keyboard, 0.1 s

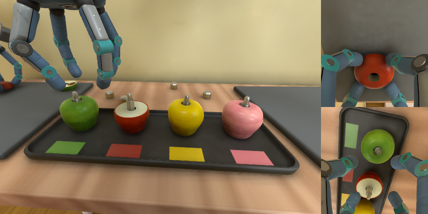R -101 56 189, 1 100 0, 62 0 79, 58, tips 0 -36 123, 35 0 123, 0 35 123, -36 0 124. L -400 122 327, 1 100 1, 66 0 -75, 43, tips 0 27 123, 28 0 123, 0 -29 123, -29 0 123. Base. Head -2 30. Camera 153, 0 50 86, 100 0 0

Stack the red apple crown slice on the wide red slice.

R> d18 r2 s2 e1 z2 L> d13 r10 s5 x14
